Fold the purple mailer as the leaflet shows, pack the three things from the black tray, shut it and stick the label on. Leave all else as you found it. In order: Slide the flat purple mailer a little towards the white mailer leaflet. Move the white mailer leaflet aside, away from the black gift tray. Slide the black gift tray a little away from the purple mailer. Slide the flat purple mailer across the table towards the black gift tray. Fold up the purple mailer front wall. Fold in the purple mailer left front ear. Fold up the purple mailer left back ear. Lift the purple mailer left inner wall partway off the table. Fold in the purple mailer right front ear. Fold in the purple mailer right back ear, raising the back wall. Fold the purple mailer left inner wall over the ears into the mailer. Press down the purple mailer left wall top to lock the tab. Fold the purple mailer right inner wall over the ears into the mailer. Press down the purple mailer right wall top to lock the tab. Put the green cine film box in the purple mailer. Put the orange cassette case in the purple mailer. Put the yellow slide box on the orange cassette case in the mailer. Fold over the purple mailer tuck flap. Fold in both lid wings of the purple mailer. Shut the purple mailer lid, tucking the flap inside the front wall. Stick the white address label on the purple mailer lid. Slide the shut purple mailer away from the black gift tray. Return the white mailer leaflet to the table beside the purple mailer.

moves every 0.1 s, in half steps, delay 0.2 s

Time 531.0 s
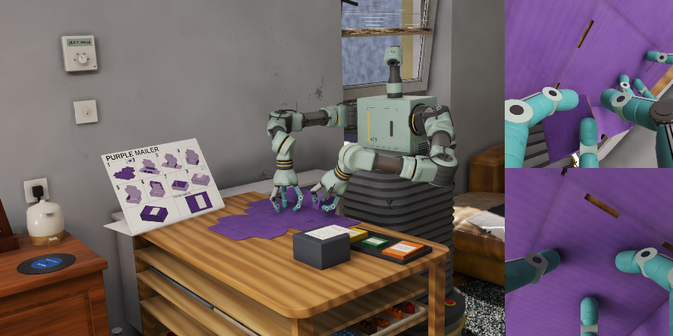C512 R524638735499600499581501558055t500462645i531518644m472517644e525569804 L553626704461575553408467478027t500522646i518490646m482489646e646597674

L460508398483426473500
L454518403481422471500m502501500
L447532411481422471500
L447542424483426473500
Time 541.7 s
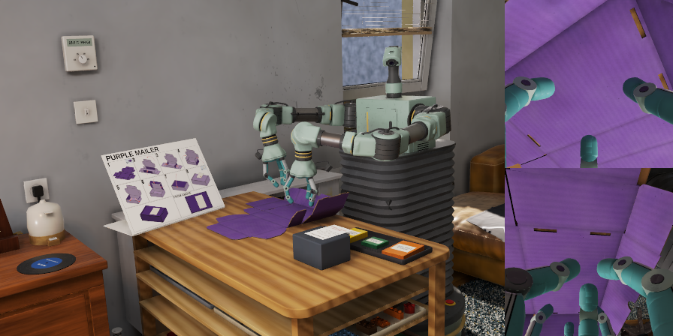C512 R521617754522597490597479516014t500484646i513508645m488507645e517562830 L539629722498600505555506417071t500543647i538478647m463478646e606578694

R536502613495564465500
R559516596495566465500
R576532580495566465500t500499501
R579558554495566463500
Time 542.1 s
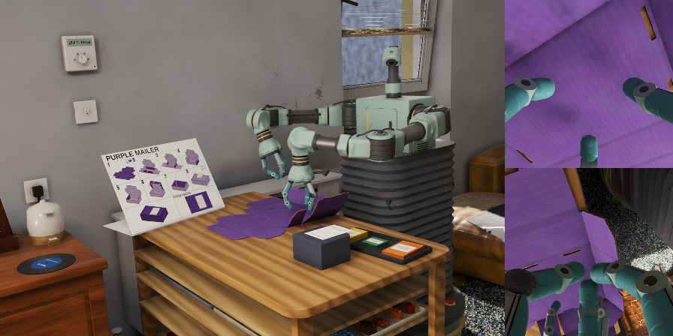C512 R523615773534591476590461482010t500486646i510506645m489506645e516569856 L538633723500600500556500417071t500543647i538478647m463478646e604579696

R571580532495564463500 L502504499
R557598510495564463500 L502520499
R544604497495562465500 L502536499
R530580493495548475500 L503550500
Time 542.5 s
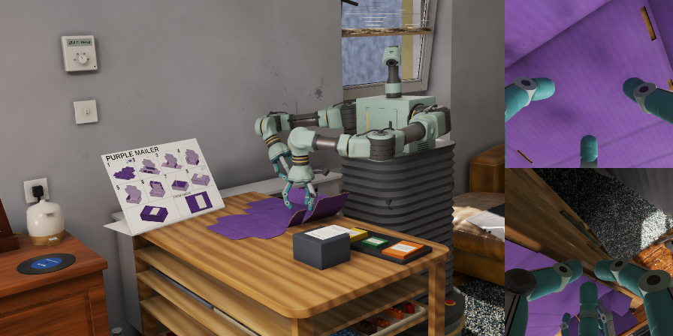C512 R534622783539582459569444454014t500485647i513507646m487507646e522579877 L538633723500600500557500418071t500543647i538478647m463478646e604579696

R516550494 L503552500
R507520496498512494500 L503540500
L504534499
L504534499m500499501
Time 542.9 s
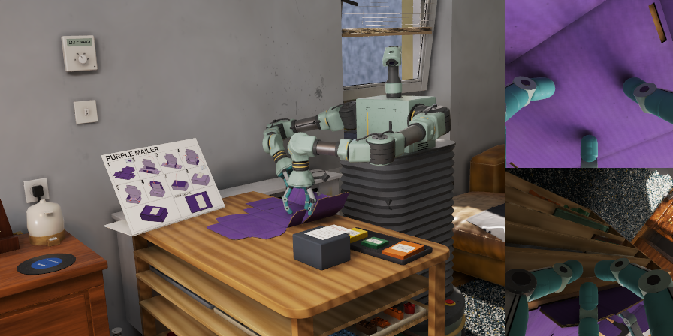C512 R540636782538575445543433439014t500485647i513507646m487507646e526588884 L538638723500600500557500418071t500544647i538479646m463479646e604583697

hold
Lt500499500
Li500499502
Lm499498502
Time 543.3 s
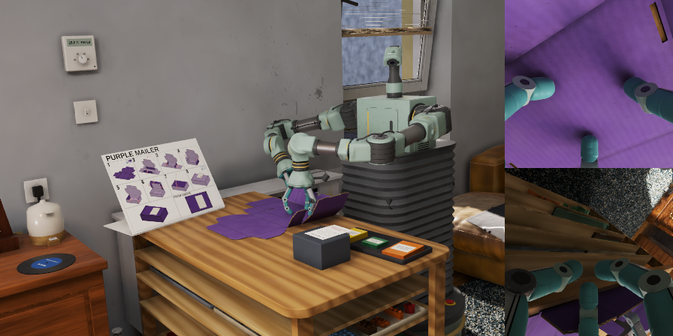C512 R540636782538574445542433439014t500485647i513507646m487507646e526589884 L538638723500600500557500418071t500544647i538479646m463479646e603583697

Li500498502
R499502498
hold
Li500498502m499497502
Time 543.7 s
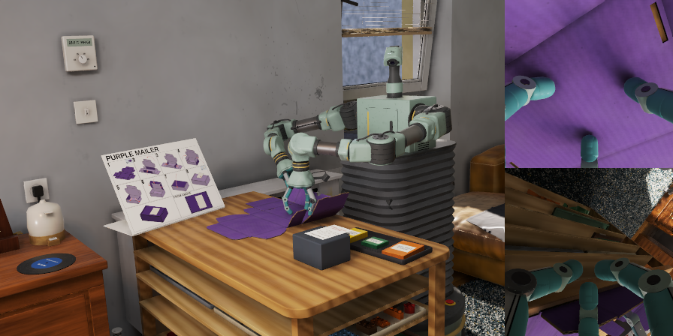C512 R540636782538574445542433439014t500485647i513507646m487507646e526589884 L538638723499600500557501418071t500544646i538479646m463479646e603583697

Lt500498501
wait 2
R468496477 Li500497502
R437488456e476490449
R417474434 Lm498497501
R419464424
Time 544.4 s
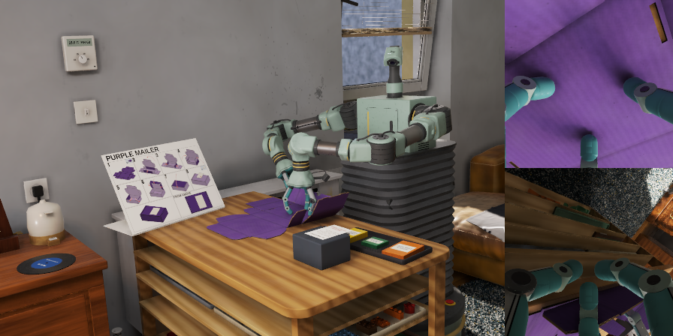C512 R536635780538574445542433439014t500485647i513507646m487508646e525589881 L538638723499600500557501418071t500544647i538479646m463479647e604583697

R443458412 Lt500498500
R468458402 Lm498496502
R503468394m498501501
R524480397t500496500i504502500m495503501 Lm497496502
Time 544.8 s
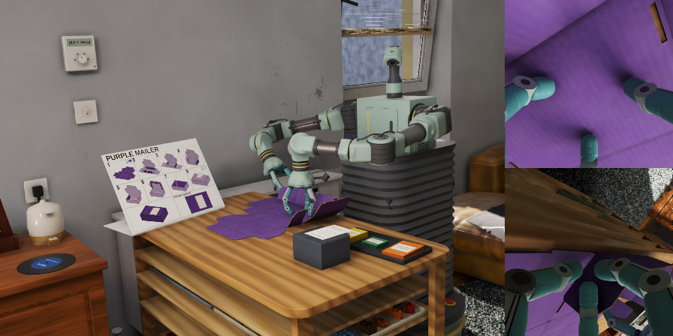C512 R526630769538574445542433439014t500485647i513507646m487507646e521587871 L538638723500600500557501418071t500544647i538479646m463479646e604583697

R510492421m494504501 Li499497502
R473498452501502502500i504504501m496503500
R427502480504506502500t500495500i507505501m496503500
R395500499507514502500i507505501
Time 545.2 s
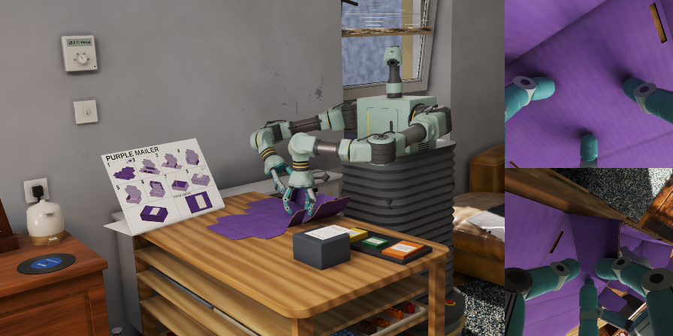C512 R527626754538574445542433439021t500481647i515508646m483509647e518586856 L538638723499600501557501418071t500543647i538478647m463478647e604583697

R384498505515536503500i506504500m498501500 Li500497502
R386500504524556506500i502502500
R389504498530572509500i499499500
R391512491533578509500 Li500496502m496496501
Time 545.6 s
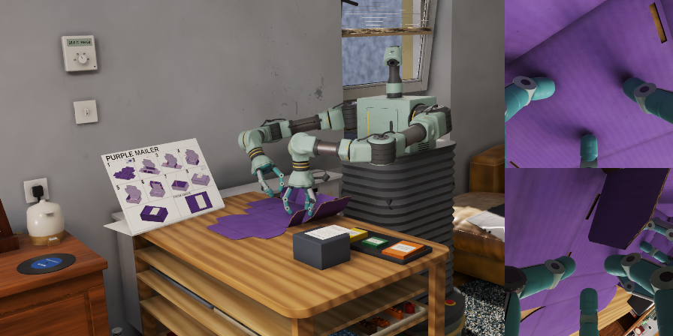C512 R509626753529579445533438428032t500477647i522513647m480511647e517583851 L538638723499600501557501418071t500543647i538478647m463479647e604583697

R394526482533580509500i498499500
R404540475533576509500
R430540478526558507500
R458528483518538506500 Lt500499500
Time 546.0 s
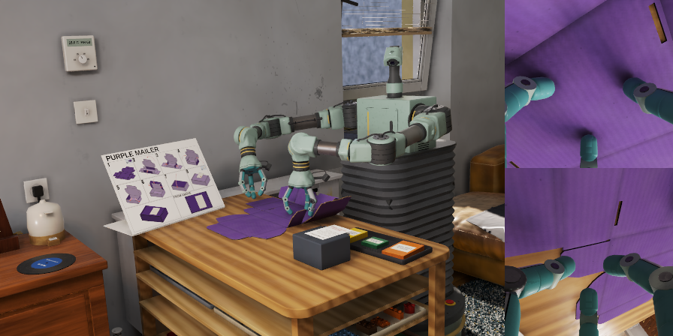C512 R491629751503589454500454411031t500477647i520512647m480511647e516578843 L538638723500600501557501418071t500543647i538478647m463478647e604583697

R480516491508520504500
hold
hold
Li500496501m496495501
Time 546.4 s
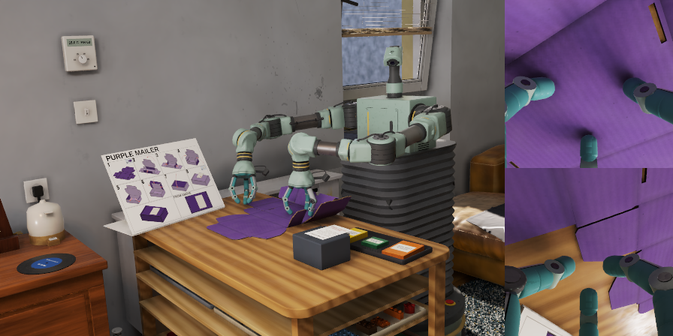C512 R485633750494592462485461409031t500477647i520512647m480511647e516577837 L538638723500600501557501418071t500543647i538478647m463478646e604583697

hold
hold
Lm495496502
hold
R500504500
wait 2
R503516497 Li500497502
R505528493
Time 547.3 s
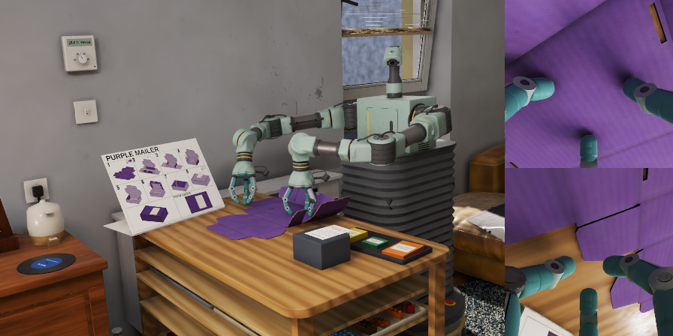C512 R485633750493592462485461409031t500477647i520512647m480511647e516577837 L538638723499600501557501418071t500543646i538478646m463478646e604583697

R508530488
R510520484 Lm495495502
R512510483
R512506483
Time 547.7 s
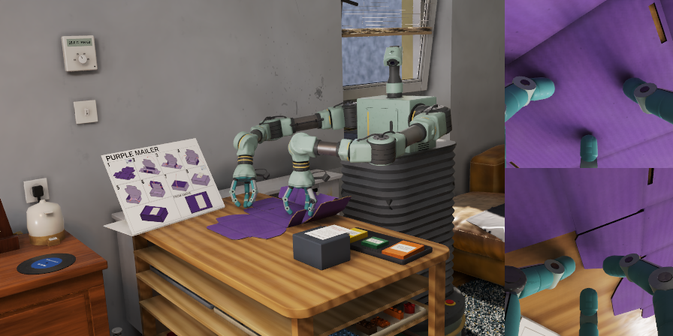C512 R486636749494592462485461409031t500477647i520512647m480511647e517579836 L538638723499600501557501418071t500543646i538478646m463478646e604583697

R511506488494500499500 Lt500500501
R508502494488500502500 Lm494495502
R507494499477500501500
R507484499470500501500 Lm494495501
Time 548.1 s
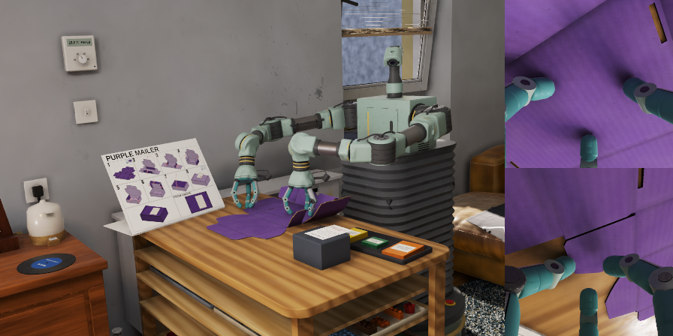C512 R487636747493592461485460410031t500477646i520512647m480511647e517579834 L538638723499600501557501418071t500543647i538478647m463478647e604583697

R510474497464500501500
R512466493463498499500
R517462486469498500500t500504499 Lt500499500
R522460477476498496500t500506499
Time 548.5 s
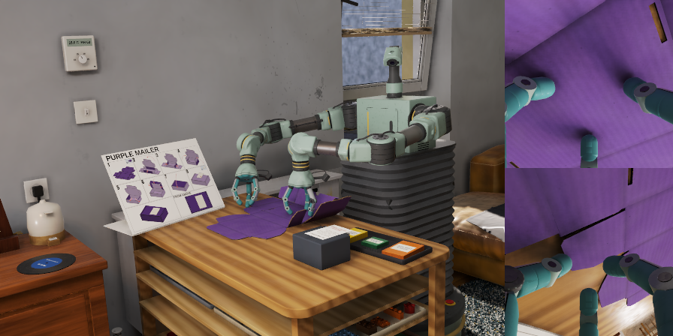C512 R487633747492584447486446417033t500473648i520512647m480511647e517583842 L538638723500600501557501418071t500544647i538479647m463479647e604583697

R529464466t500508498 Li501495502m494494502
R535470455492494496500t500509498 Lm494493502
R546480439501474504500t500508498
R551494429510452515500t500503500
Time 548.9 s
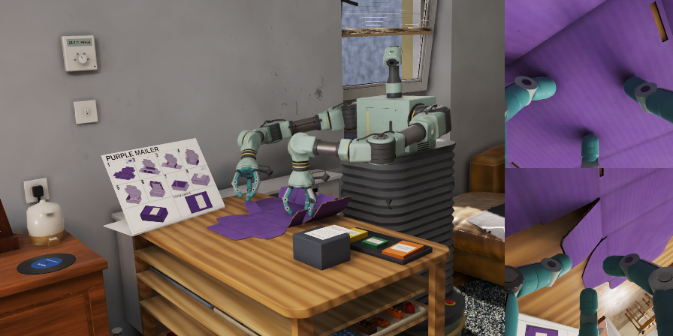C512 R488626745492578438487437423031t500476647i520512647m480511647e517584848 L538638723500600501557501418071t500544647i537480647m462480646e604583697

R544508435526440525500t500496503 Lt500498499m496493501
R533514449540440532500t500494503 Li502494502m497494501
R523508471549446537500t500495501 Li502494501m498496501
R520510481556450539500 Lm499497501
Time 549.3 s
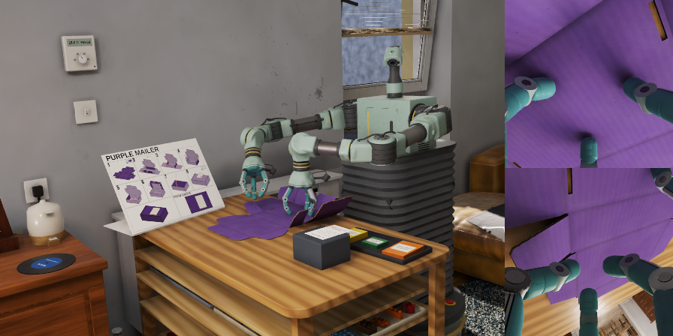C512 R497625734500584446516446417028t500481646i520512647m480511647e517579833 L538638722499600501557502418074t500543646i538479647m459476647e604583696

R517514486560454538500 Lt500497500i496501500m503502500
R514516489563458536500 Lt500492500i489505499m511507499
R509514492554468528500 Lt500486498i482509496m519511496
R506508495539478519500 Lt500484497i480511495m521512495
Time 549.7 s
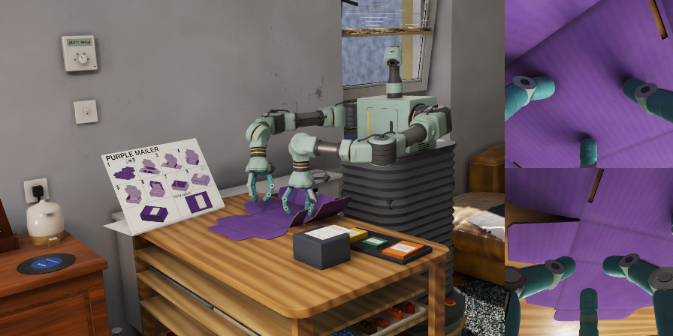C512 R499627732492596474548481414030t500477646i520512647m480511647e521568816 L538638723499600501556501417074t500544646i538479646m458476646e604583696

R504504499522488511500 Lt500486498i487507497m515509497
R503504500 Lt500493500i501500501m504503500
Lt500503502i515491504m488493504
Lt500505503i517490504m484491504
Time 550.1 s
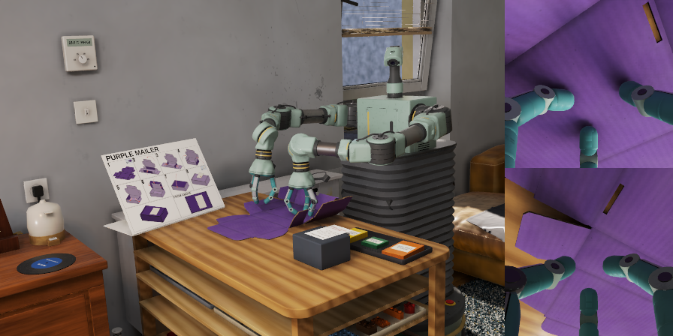C512 R500628732485598490557500418030t500477646i520512647m480511647e525563806 L539639722501600498557497418044t500539644i521488642m477487643e603582697

Lt500505503i519489504m482489504
Lt500504503i518489504m482489504
Lt500503502i517489503m484489503
R495496504493512495500 L506534501i516490502m485490502
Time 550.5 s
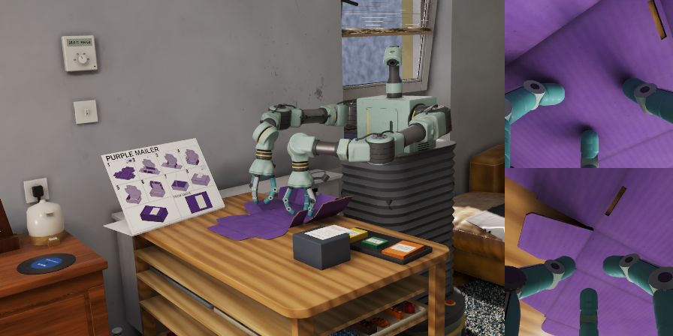C512 R500628732485598490557501418030t500477646i520512647m480511647e525563806 L538638723500600498557498418063t500543647i532482645m467482645e603582697

R487484513483534486500 L506538501i515491502
R470478536472556479500 L504540502i514492502m488493502
R447484565466568474500
R430506581463572471500
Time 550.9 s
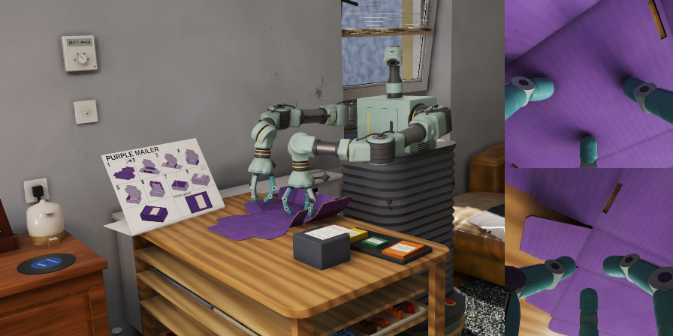C512 R499626733488598487548494413030t500477646i520512647m480511647e524563808 L538638723500600499557499418073t500543647i538478645m461477646e603582697

R420532585463572471500 Li510494502m493496501
R431552565466566474500 Li508495502
R456564534473552480500e491560562 L506542501t500502500m495496501
R482560507481534487500e497542528 Li506495502m496497501
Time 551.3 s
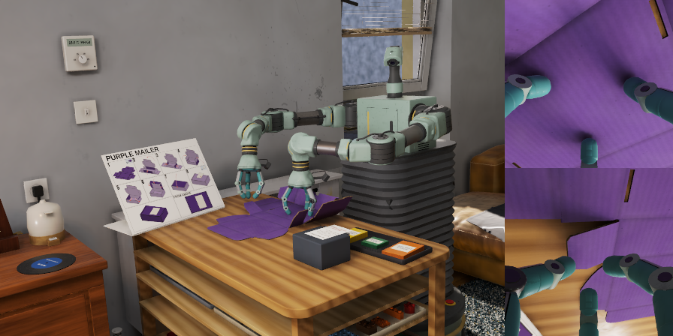C512 R487628746495595468504468405030t500477646i520512647m480511647e517572829 L538638723500600500557500418078t500544647i541477646m458476647e603583697

R499548493e501530504 Li505496503m498497502
R507530486e502516493 Li504496503m499498502
R510518487 Lt500501501i503496503m500498502
R510508484 Li502496503m501499502
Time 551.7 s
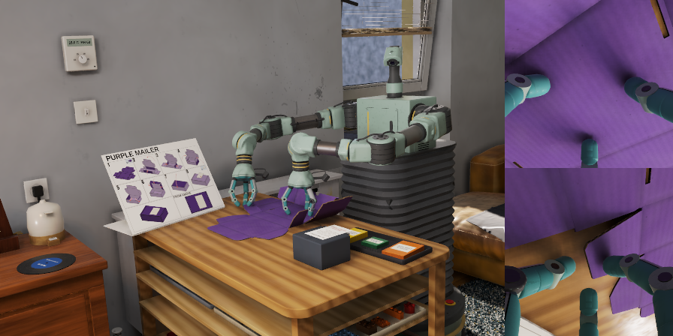C512 R485635747495592462488461409030t500477646i520512647m480511647e517577833 L538638723499600501557501418079t500545647i542477646m457476647e603583697

R511508485 Li501497502m502499501
R511506485 Lt500500501m503499501
R508504488 Li500497502m504499501
R506500492497500500500t500499501 Li499497502m505500501
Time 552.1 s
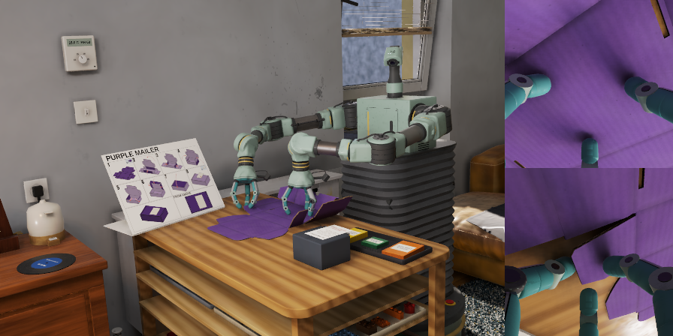C512 R487636745494592461488461409030t500478646i520512647m480511647e517579832 L538638723499600501557502418078t500545647i542477647m457476647e604583697

R505490496489500499500t500498501i500499500 Lt500499500m506500500
R504480499482500500500 Li498498501m507501500
R504470499474500500500 Li497498501m508501500
R508466494472500500500t500501500 Li496498501m509501500
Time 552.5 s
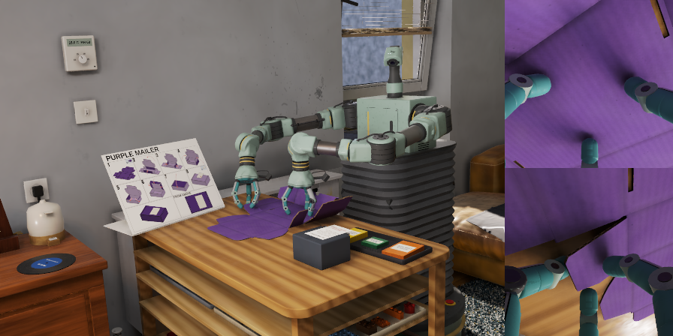C512 R488635743495590457488457411031t500476647i520511647m480511647e517579834 L538638723499600501557501418078t500545647i542477647m457476647e603583697

R511462488470500499500 Lt500498500i495498501m510502500
R516462484472498497500 Li494499501m511502500
R519466479475498498500 Li493499501m512502500
R526472468483486504500 Lm513503499
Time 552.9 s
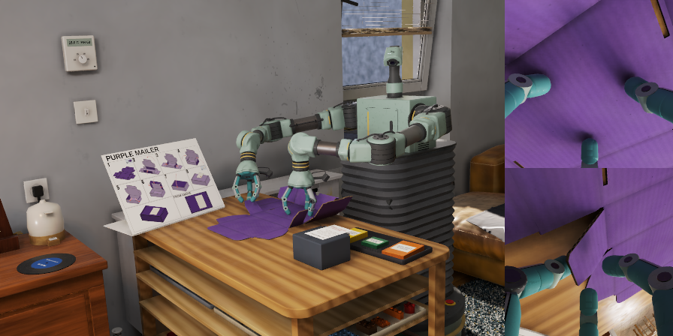C512 R489629742495583445488445417030t500477647i520511647m480511647e517581839 L538638723499600501557501418078t500545647i542477647m457476647e604583697

R536480452494462515500 Lt500497500i492499501m513503499
R541488446512444524500t500500499 Li491500501
R537500451532440533500 Li490500501m509503500
R529508463546444537500
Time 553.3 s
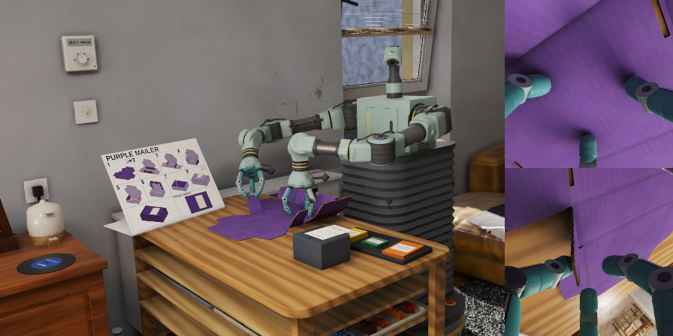C512 R494624736500579439504439421030t500477647i520511647m480511647e517581838 L538638723500600501556501417074t500545646i542477647m465478646e603583697

R524512475554448541500 Lt500496501i489500501m506502501
R519516482559452540500 Lm505502501
R517518486563454539500t500501500 Lt500495501i488501501
R512516490558462532500 Lt500495500i487501500m504502500
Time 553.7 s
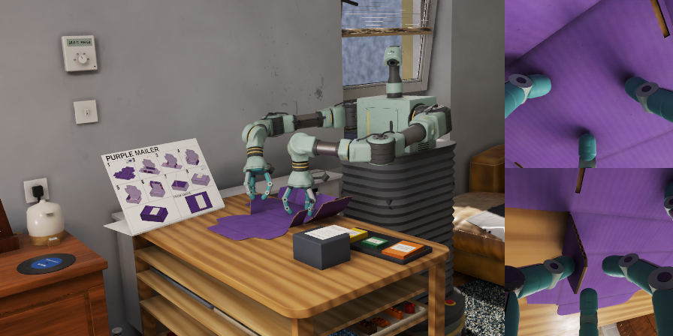C512 R499626731497593462540466415030t500477646i520511647m480511647e519571821 L538638723500600501556501417073t500545647i541477647m465478646e603583697

R509512492546472524500 Lm503502500
R505508496528484515500 Li486502500
R502506499515492508500 Lt500495500i485502500m502503501
Rt500501500 Li485503500
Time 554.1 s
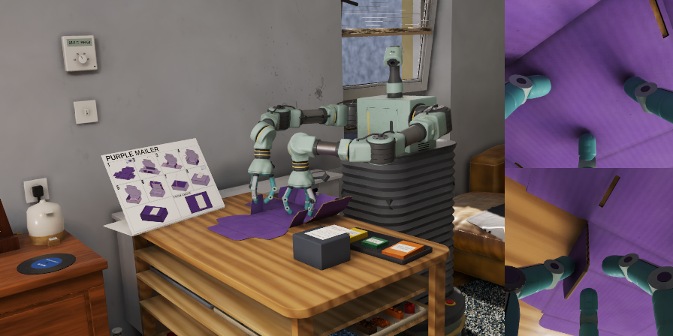C512 R500628731488598486557496418030t500477646i520511647m480511647e524564808 L538638723500600501556501417073t500544647i541476647m465478646e603583697

Lt500494500m501503501
Li484503499
Lm501502500
R498504501m501500500 Li484504499m500502500
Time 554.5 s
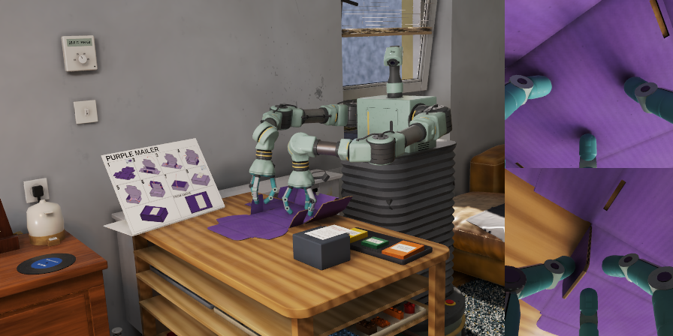C512 R500628731485598490559501419030t500477646i520511647m480511647e526563804 L538638723500600501556501417072t500544647i540477647m464478647e603583697

R494506508t500506498i492496497m508495497 Lt500494499
R489506515t500513495i483491492m517490492 L506544498m499503501
R489506515t500521490i475486484m525485484 Li493503500
Rt500524485i472484477m528484477 L506544498t500493500i495502501m498503502
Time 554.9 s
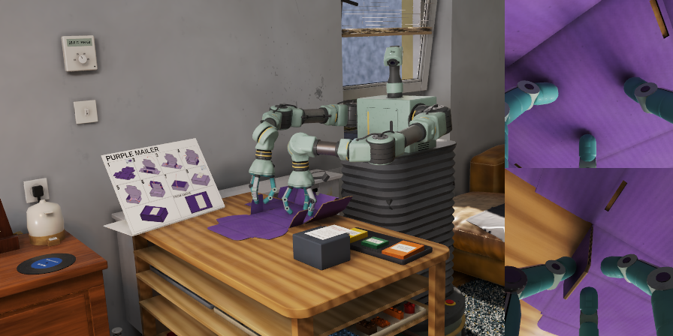C512 R500628731485598490559500419023t500480646i516509645m484509646e525563804 L538638723500600500556500417067t500544647i532479646m465478646e603583697

R497504503t500515490i483490487m517490486 Li496502501
Rt500511495i488493494m513493493 Li497502501
Li498501502m497502502
Rt500519489i480489484m521488483 Lt500492500i500501502m496502502
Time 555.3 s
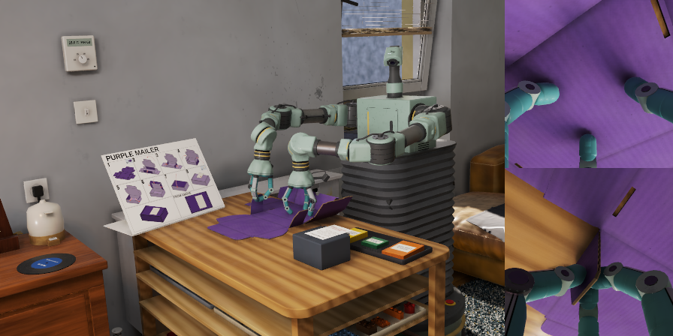C512 R498628733486598490559500419000t500489642i505503639m494503640e525563806 L538638723499600500556500417067t500545646i532479646m465478646e603583697

R498504501i479488482m522488481 Li501501502
Rt500522486i477487480m524487479 Li502501502m495502502
Li503501502
R498504501t500522486 Li504501502
Ri477486480m524486479 Li506501502m494502501
Lt500491499i507500502m493502501
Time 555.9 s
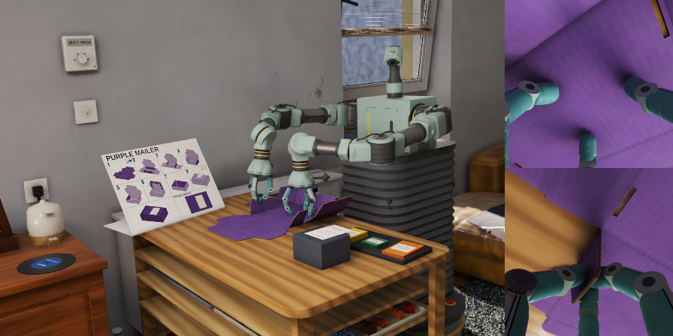C512 R498628733486598490559500419000t500490643i505503641m495503641e524563806 L538638723499600500556500417067t500544647i532479646m465478646e603583697

R498506501 Li508500502
Li509500503m492503502
Li510500503m491503502
R501502502 Lt500492500i511500503
R505496506 Li512500503m490503502
R513492510 Li513500503
